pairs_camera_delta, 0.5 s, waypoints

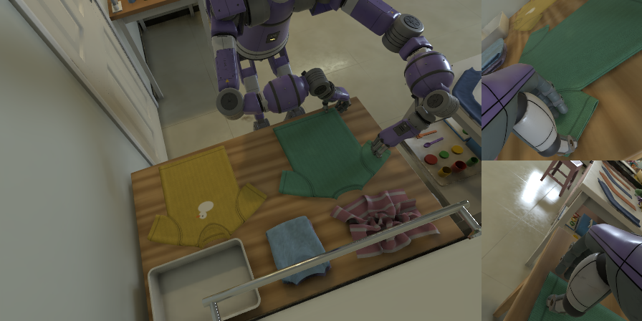R 364 -207 1052, 11 49 86, 94 -33 7, 31, tips 15 24 124, 21 70 126, 4 71 125, -12 72 122. L 503 -46 942, 11 49 86, 94 -33 6, 34, tips 15 -22 125, 21 -71 126, 4 -71 125, -12 -72 122. Base. Camera 872, -11 -49 -86

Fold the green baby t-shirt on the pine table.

R: position x=+1 y=+4 z=+8 grip=+3 thumb thumb_x=+0 thumb_y=-2 thumb_z=+0 index index_x=+0 index_y=+1 index_z=+0 middle middle_x=+0 middle_y=+0 middle_z=+0 ring ring_x=+0 ring_y=-1 ring_z=+0 | L: position x=+1 y=+4 z=+8 grip=-1 thumb thumb_x=+0 thumb_y=-1 thumb_z=-1 index index_x=+0 index_y=+0 index_z=+0 middle middle_x=+0 middle_y=+0 middle_z=+0 ring ring_x=+0 ring_y=+0 ring_z=+0 | base forward=+0 left=+0 turn_left=+0.0
